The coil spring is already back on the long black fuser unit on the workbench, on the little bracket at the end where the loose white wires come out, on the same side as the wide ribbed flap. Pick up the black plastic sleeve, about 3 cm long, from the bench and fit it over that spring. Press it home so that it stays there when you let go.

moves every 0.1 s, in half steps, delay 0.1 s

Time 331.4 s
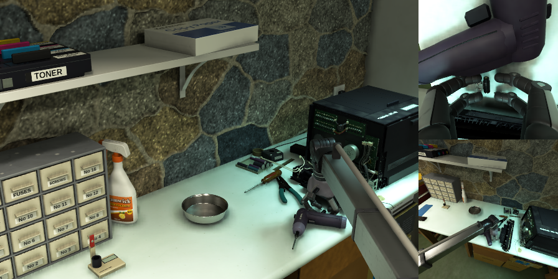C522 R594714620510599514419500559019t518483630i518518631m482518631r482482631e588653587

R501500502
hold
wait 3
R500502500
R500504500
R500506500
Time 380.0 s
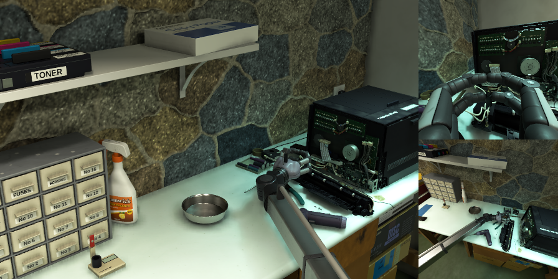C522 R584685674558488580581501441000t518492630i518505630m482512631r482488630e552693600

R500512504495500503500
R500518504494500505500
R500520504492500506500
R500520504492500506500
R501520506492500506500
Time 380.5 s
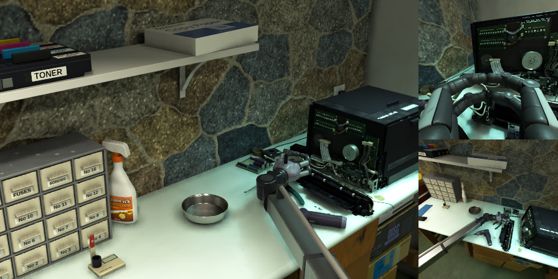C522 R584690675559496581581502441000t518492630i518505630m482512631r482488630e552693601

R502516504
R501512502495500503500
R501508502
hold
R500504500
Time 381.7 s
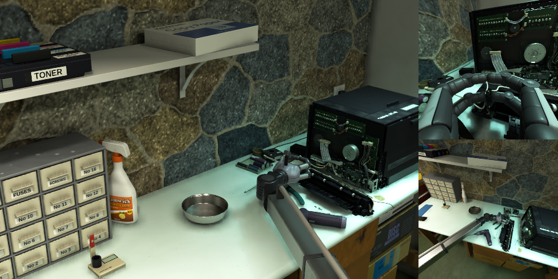C522 R584693676559500581581501441000t518492630i518505630m482512631r482488630e552693601

hold
R498500501
R499502503
Rt500501499
hold
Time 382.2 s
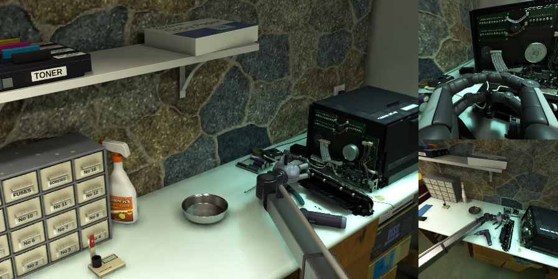C522 R584693676559501581581501441000t518492630i518505630m482512631r482488630e552692602

R498500501
hold
hold
hold
hold
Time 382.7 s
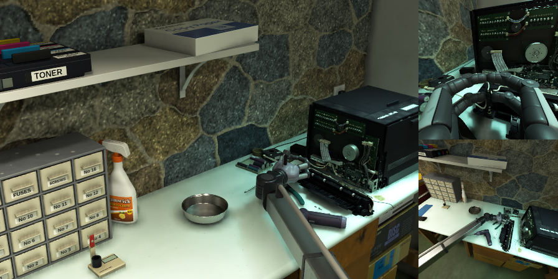C522 R584693676559501581581501441000t518491630i518504630m482512631r482488630e552692602

R499502503501500502500
R499502503502500504500
R501502502
hold
R501502502
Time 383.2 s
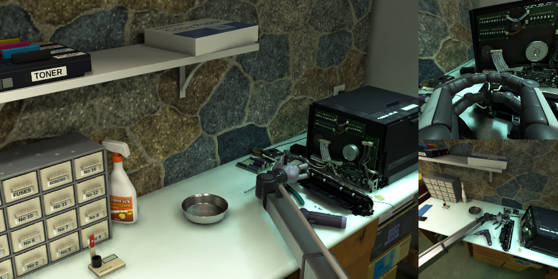C522 R584693676559502581581503441000t518491630i518504630m482512631r482488630e552692602

R501504502498500501500
hold
Ri500498498
R500502500
R500504500i500498499
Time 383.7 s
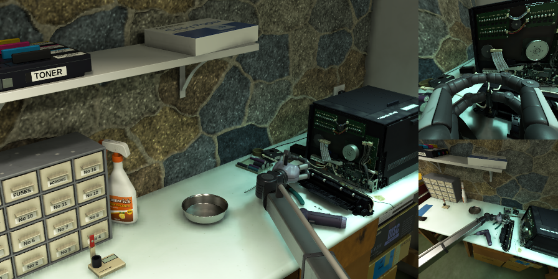C522 R584694676559503581581503441000t518492630i518504630m482512631r482488630e552692602

R501504502498500501500i500498499
Rt500502499i500497498m500496498r500504498
hold
R500502500i500496498
Rt500503499
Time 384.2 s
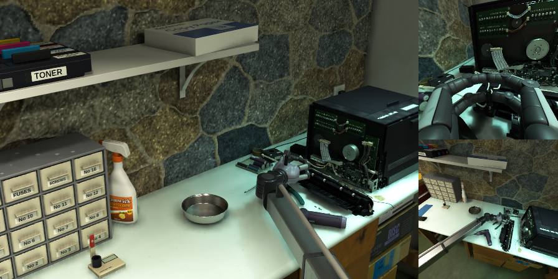C522 R584695676559504581581502441000t518492630i518504630m482512630r482488630e552692602

hold
hold
hold
hold
R498502501
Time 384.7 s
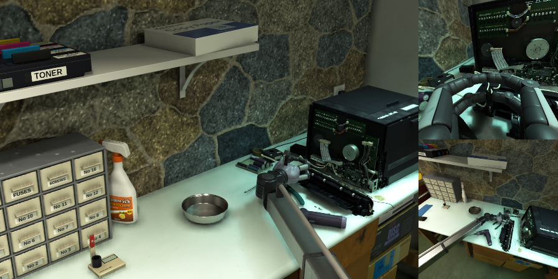C522 R584695676559504581581503441000t518492630i518504630m482512630r482488630e552692602

R498504501498500501500
R500506500
R501508502499500503500
R501508502499500503500
R500506500498500501500
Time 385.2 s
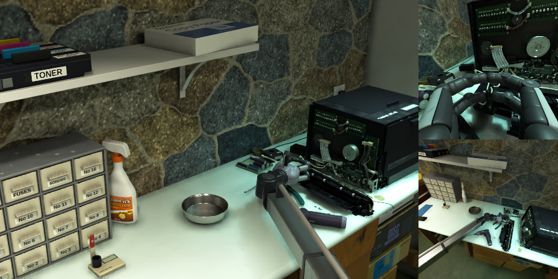C522 R584696676559506581581503441000t518492630i518504630m482512630r482488630e552692602

R500506500498500501500
R500508500498500501500
hold
hold
hold
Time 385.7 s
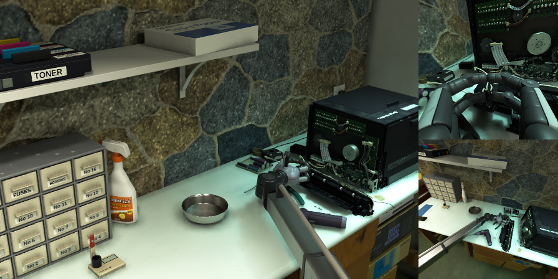C522 R584697676559508581581503441000t518492630i518504630m482512630r482488630e552692602

hold
hold
Rt500509495i500487492m500487493r500513493
Rt500517487i500476480m500475481r500525481
Rt500524479i500468466m500466468r500534468
Ri500467465
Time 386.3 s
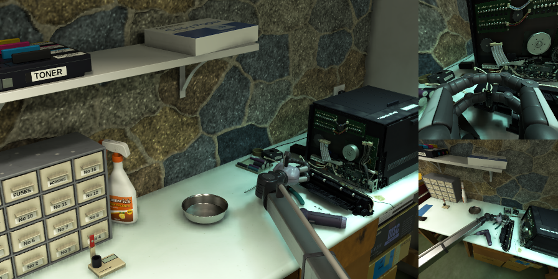C522 R584697676559508581581503441000t518494629i518504629m482511629r482490629e552692602

Rm500466469r500533469
Rt500523479
Ri500466465r500533470
hold
Rr500534470
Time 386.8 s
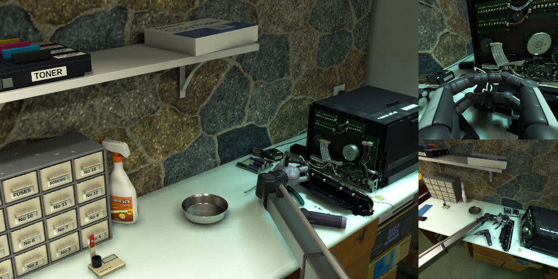C522 R584697676559508581581503441000t518495629i518504630m482510629r482490629e552692602

R498502501
hold
R498504501
R500506500r500534469
R500508500
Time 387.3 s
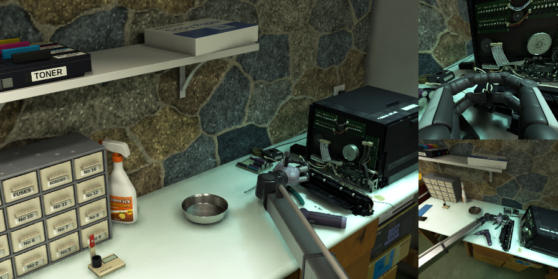C522 R584697677559507581581503441000t518494630i518504630m482510629r482490629e552693602

R498510501
R498512501
R498514501
R500514500
R499518503
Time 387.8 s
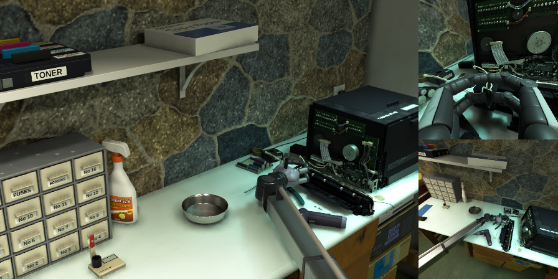C522 R584699676559507581581502441000t518494630i518504630m482511629r482490629e552695602

R500506504500500500500e500498500
R498506505498500501500
Rt500524478
Ri500466464m500465468
hold
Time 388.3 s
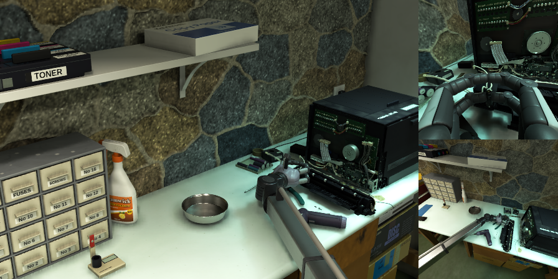C522 R584699676559507580581501441000t518495630i518504630m482511629r482491629e552695602

hold
hold
hold
hold
R499502503
